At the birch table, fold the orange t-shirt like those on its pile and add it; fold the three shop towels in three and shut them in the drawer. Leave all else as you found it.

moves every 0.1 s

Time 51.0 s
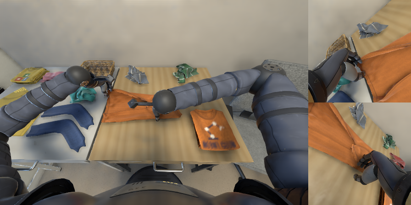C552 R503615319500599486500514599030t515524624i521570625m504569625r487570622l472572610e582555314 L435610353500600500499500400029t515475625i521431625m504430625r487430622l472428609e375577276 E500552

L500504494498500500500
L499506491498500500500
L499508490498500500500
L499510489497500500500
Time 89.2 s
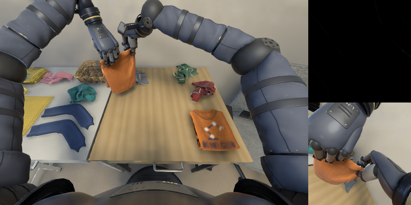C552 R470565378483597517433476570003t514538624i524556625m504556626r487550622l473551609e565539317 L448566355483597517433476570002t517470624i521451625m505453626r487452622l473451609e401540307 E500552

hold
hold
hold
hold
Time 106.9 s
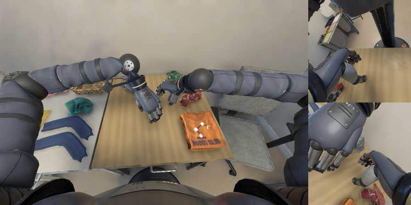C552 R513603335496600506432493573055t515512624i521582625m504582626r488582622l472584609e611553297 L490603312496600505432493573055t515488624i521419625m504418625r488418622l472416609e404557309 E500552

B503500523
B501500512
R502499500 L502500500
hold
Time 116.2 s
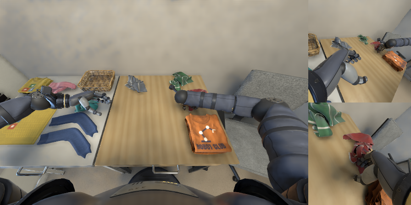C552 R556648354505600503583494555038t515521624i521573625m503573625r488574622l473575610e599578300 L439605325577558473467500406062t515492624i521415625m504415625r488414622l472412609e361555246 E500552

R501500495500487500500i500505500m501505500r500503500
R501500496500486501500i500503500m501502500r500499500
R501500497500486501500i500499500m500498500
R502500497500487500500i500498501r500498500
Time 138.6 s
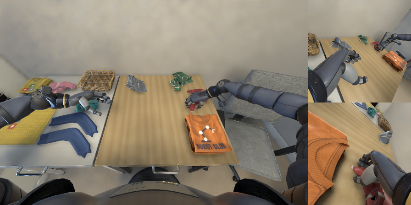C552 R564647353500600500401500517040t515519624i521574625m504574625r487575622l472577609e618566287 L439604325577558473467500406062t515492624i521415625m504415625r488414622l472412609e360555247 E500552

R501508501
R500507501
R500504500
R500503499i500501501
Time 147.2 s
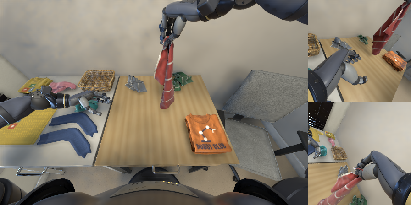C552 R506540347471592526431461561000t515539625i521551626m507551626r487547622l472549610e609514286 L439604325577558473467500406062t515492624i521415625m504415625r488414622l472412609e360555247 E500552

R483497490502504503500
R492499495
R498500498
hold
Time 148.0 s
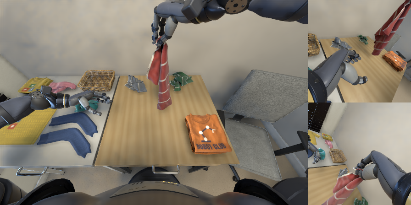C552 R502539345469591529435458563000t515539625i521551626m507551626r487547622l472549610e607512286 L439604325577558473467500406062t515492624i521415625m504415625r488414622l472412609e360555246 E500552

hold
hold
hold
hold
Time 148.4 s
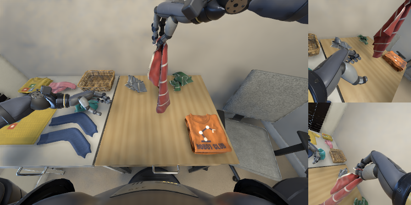C552 R502539345469591529435458563000t515539625i521551626m507551626r487547622l472549610e607512286 L439604325577558473467500406062t515492624i521415625m504415625r488414622l472412609e360555246 E500552

hold
hold
hold
hold
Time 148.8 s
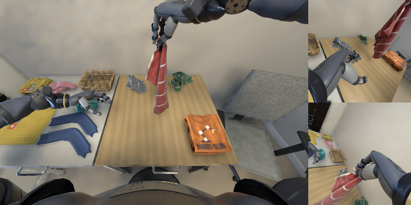C552 R502539345469591529435458563000t515539625i521551626m507551626r487547622l472549610e607512286 L439604325577558473467500406062t515492624i521415625m504415625r488414622l472412609e360555246 E500552

hold
hold
hold
hold
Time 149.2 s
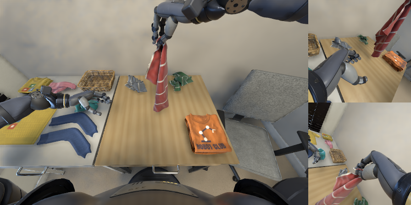C552 R502539345469591529435458563000t515539625i521551626m507551626r487547622l472549610e607512286 L439604325577558473467500406062t515492624i521415625m504415625r488414622l472412609e360555246 E500552

hold
hold
hold
hold
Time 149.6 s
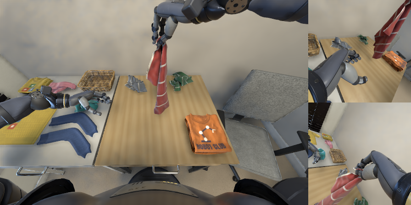C552 R502539345469591529435458563000t515539625i521551626m507551626r487547622l472549610e607512286 L439604325577558473467500406062t515492624i521415625m504415625r488414622l472412609e360555246 E500552

hold
hold
hold
hold
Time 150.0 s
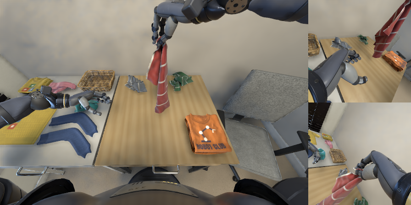C552 R502539345469591529435458563000t515539625i521551626m507551626r487547622l472549610e607512286 L439604325577558473467500406062t515492624i521415625m504415625r488414622l472412609e360555246 E500552

hold
hold
hold
hold
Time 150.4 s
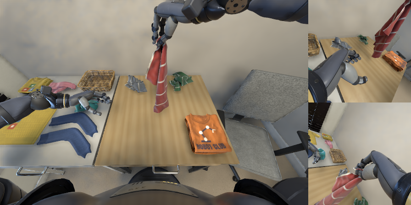C552 R502539345469591529435458563000t515539625i521551626m507551626r487547622l472549610e607512286 L439604325577558473467500406062t515492624i521415625m504415625r488414622l472412609e360555246 E500552

hold
hold
hold
hold
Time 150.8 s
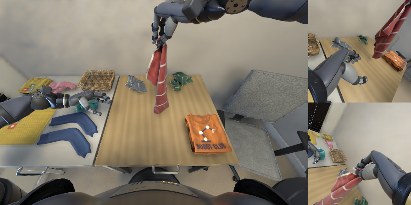C552 R502539345469591529435458563000t515539625i521551626m507551626r487547622l472549610e607512286 L439604325577558473467500406062t515492624i521415625m504415625r488414622l472412609e360555246 E500552

hold
hold
hold
hold
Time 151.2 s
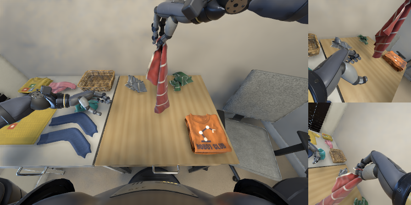C552 R502539345469591529435458563000t515539625i521551626m507551626r487547622l472549610e607512286 L439604325577558473467500406062t515492624i521415625m504415625r488414622l472412609e360555246 E500552

hold
hold
hold
hold
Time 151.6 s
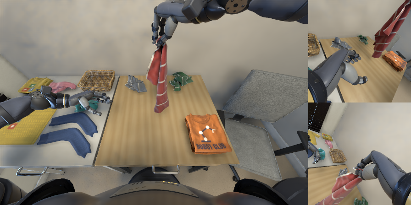C552 R502539345469591529435458563000t515539625i521551626m507551626r487547622l472549610e607512286 L439604325577558473467500406062t515492624i521415625m504415625r488414622l472412609e360555246 E500552

hold
hold
hold
hold
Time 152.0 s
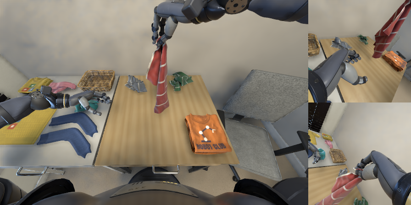C552 R502539345469591529435458563000t515539625i521551626m507551626r487547622l472549610e607512286 L439604325577558473467500406062t515492624i521415625m504415625r488414622l472412609e360555246 E500552

hold
hold
hold
hold
L503497504499501498500t500494500i500505500m500507500r500507500l500505500
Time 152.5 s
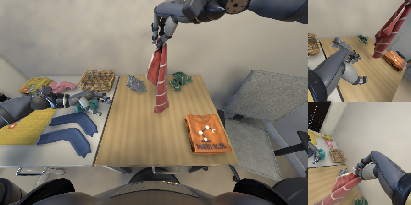C552 R502539345469591529435458563000t515539625i521551626m507551626r487547622l472549610e607512286 L439604325577557473467500406062t515492624i521415625m504415625r488414622l472412610e360555247 E500552

L506494509498501497500m500510500r500510500l500511500
L509491514498501496500i500505500m500505500r500505500
L512488517498501494500t500496500i500505500m500504500r500504500l500502499
L513487518498502493500t500496500i500505500l500501500
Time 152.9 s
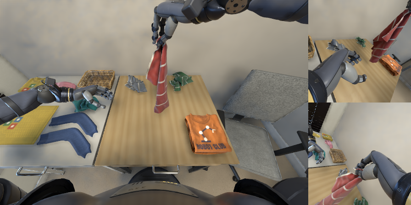C552 R502539345469591529435458563000t515539625i521551626m507551626r487547622l472549610e607512286 L444599331581550469465500406048t515485624i521422625m504423625r488423622l472421609e362558253 E500552

L513487518497502493500t500496500i500504500
L514488518497501493500t500497500m500502500r500501500
L515488517497501493500t501489498i500505499m500504499
L515487516497502493500t500497500i500502500m500501500
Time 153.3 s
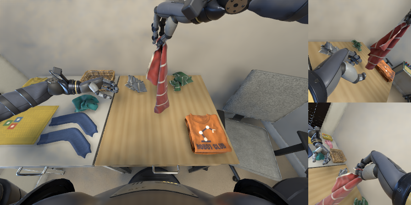C552 R502539345469591529435458563000t515539625i521551626m507551626r487547622l472549610e607511286 L450594339585539465462499408036t515477623i521427625m504427625r488424622l472423610e365561263 E500552

L516487516497502492500t500502500i500499500m500499500e509514519
L517488514497502492500e510517518
L518488512497502492500e510516516
L520487510497502492500e511516516
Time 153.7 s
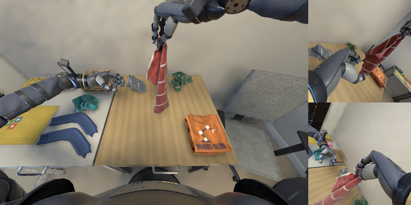C552 R502539345469591529435458563000t515539625i521551626m507551626r487547622l472549610e607511286 L458587345588527460459500409042t515482624i521425625m504425625r488424622l472423610e369567271 E500552

L521488508497502493500e511516514
L522488506497501493500e511514513
L522488506497501494500e511514512
L522488506497501494500e512514513
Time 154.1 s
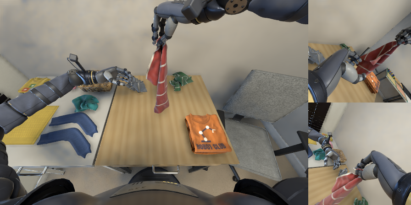C552 R502539345469591529435458563000t515539625i521551626m507551626r487547622l472549610e607511286 L468582348589516457456500410042t515482624i521425625m504425625r488424622l472423610e374574277 E500552

L522488505497501494500e513515512
L523490504497502493500e515517512
L524492503496502493500e516519511
L525496498497501495500e514518507
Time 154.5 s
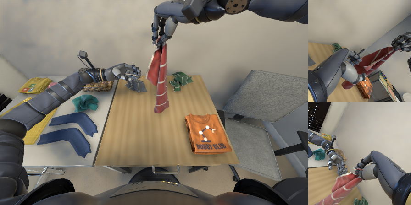C552 R502539345469591529435458563000t515539625i521551626m507551626r487547622l472549610e607511286 L478577349589505454454499411042t515482624i521425625m504425625r488424622l472423610e381581283 E500552

L524499493499500497500e511516503
L523500489e508514501
L521500487e507512500
L517500489e506509500
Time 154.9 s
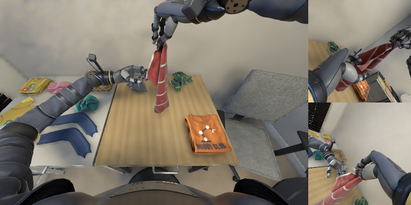C552 R502539345469591529435458563000t515539625i521551626m507551626r487547622l472549610e607512286 L488577344589504454454500411042t515482624i521425625m504425625r488424622l472423610e385588283 E500552

L513500493
L507501497
L502500499
hold
hold
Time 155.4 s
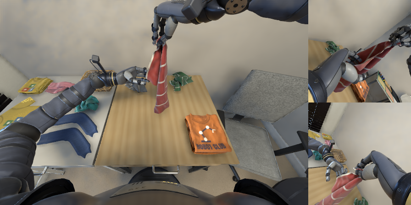C552 R502539345469591529435458563000t515539625i521551626m507551626r487547622l472549610e607512286 L491577343589503454454500411042t515482624i521425625m504425625r488424622l472423610e386589284 E500552

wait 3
L499501501
hold
L500500500
hold
hold
Lt500496500i500504500m500505500r500505500l500504500
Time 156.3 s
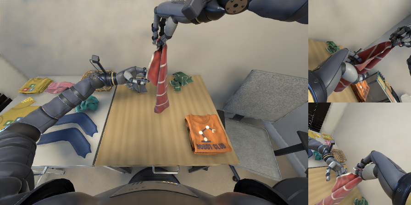C552 R502539345469591529435458563000t515539625i521551626m507551626r487547622l472549610e607512286 L490578343589504454454500411042t515482624i521425625m504425625r488424622l472423610e386589284 E500552

hold
Lt500496500i500504500m500505500r500505500l500504500
Lt500497500i500504500m500505500r500505500l500504500
Lt500497500i500504500m500505500r500505500l500505500
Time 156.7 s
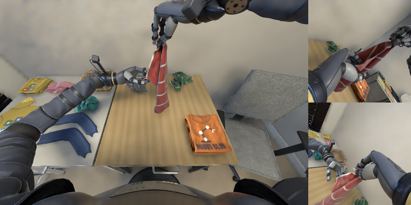C552 R502539345469591529435458563000t515539625i521551626m507551626r487547622l472549610e607512286 L490577343589504454454500411032t515477624i521430625m504431625r488430622l472428610e386589284 E500552

Lt500497500i500504500m500505500r500505500l500505500
Lt500497500i500504500m500505500r500505500l500506500
Lt500497500i500504500m500505500r500505500l501506500
Lt500497500i500504500m500505500r500505500l501506500
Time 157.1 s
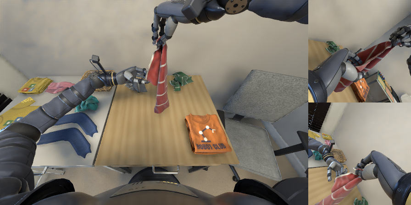C552 R502539345469591529435458563000t515539625i521551626m507551626r487547622l472549610e607512286 L490577343589504454454500411023t515474624i521435625m504438625r488437622l472435610e386589284 E500552

Lt500496500i500504500m500505500r500505500l500506500
Lt500496500i500504500m500505500r500505500l500506500
Lt500496500i500504500m500505500r500505500l500506500
Lt500496500i500504500m500505500r500505500l500506500
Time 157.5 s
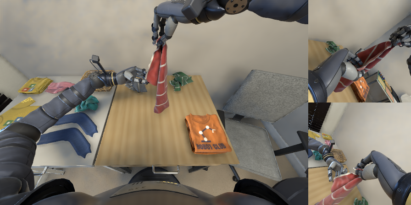C552 R502539345469591529435458563000t515539625i521551626m507551626r487547622l472549610e607512286 L490578343589504454454500411013t515470624i521440625m504444625r488443622l472442610e386589284 E500552

Lt500496500i500504500m500505500r500505500l500506500
Lt499496500i500505500m500505500r500505500l500506499
Lt499496500i500505500m500506500r500505500l500505499
Lt500496500i500505500m500505500r500505500
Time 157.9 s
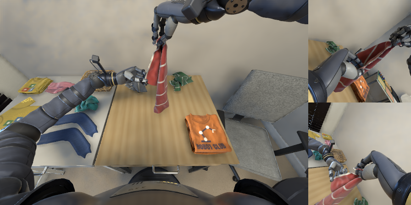C552 R502539345469591529435458563000t515539625i521551626m507551626r487547622l472549610e607512286 L490578343589504454454500411002t515465624i521445625m504450626r488449622l472450609e386589284 E500552

Lt500495500i500505500
Lt500495500i500505499
Lt500494500i500506499
Lt500493500
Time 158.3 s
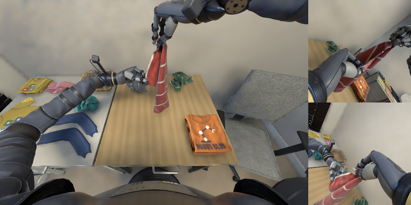C552 R502539345469591529435458563000t515539625i521551626m507551626r487547622l472549610e607512286 L490578343589504454454500411000t515463625i521449626m504452627r488453622l472451609e386589284 E500552

Lt501490497i499505498m501504498
Lt502475490i498513495m501508496
Lt505463480i498520490m501511493
Lt506459477i498521489m501512492
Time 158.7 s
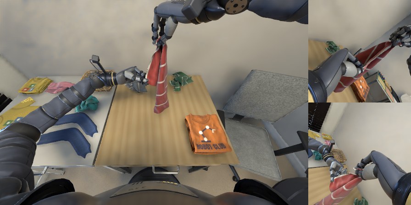C552 R502539345469591529435458563000t515539625i521551626m507551626r487547622l472549610e607512286 L490577343589504454454500411000t514462625i520451625m505452626r488453622l472451609e386589284 E500552

hold
Lt505460478
hold
Lm500511494
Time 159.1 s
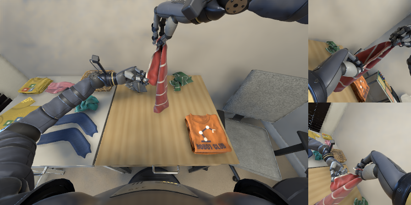C552 R502539345469591529435458563000t515539625i521551626m507551626r487547622l472549610e607512286 L490578343589504454454500411000t515460625i522450626m505453625r488453622l472451609e386589284 E500552

hold
hold
hold
hold
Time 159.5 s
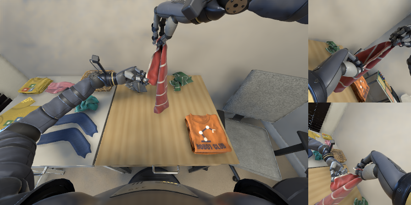C552 R502539345469591529435458563000t515539625i521551626m507551626r487547622l472549610e607512286 L490578343589504454454500411000t515460625i522450626m505453626r488453622l472451609e386589284 E500552

hold
hold
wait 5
R501500502499501500500 L497498501502500502500
R502500504499503500500 L492495502504499505500
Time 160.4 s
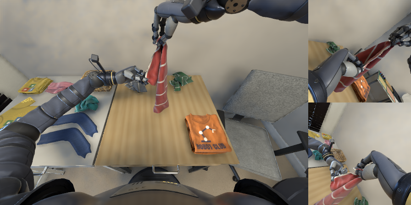C552 R502539345470591529435458564000t515539625i521551626m507551626r487547622l472549610e607512286 L489577344589507454454501411000t515460625i522450626m505453626r488453622l472451609e385588284 E500552

R502501505498504499500 L488492504506498509500
R502502506497504499500 L486489504507498512500
R503502508497505499500 L485488505508498513500
R503502508497505499500e494494500 L486487506508498513500
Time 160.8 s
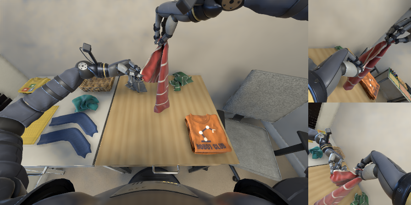C552 R503540348473593527439462570000t515539625i521551626m507551626r487547622l472549610e605511287 L483573346587527459457503410000t515460625i522450626m505453625r488453622l472451609e381579284 E500552

R503501508498505499500 L487487506508498513500
R503501507498505499500 L488486506509497513500
R502502507497505499500 L488486506509497513500
R502502507497505499500 L489486505508498512500
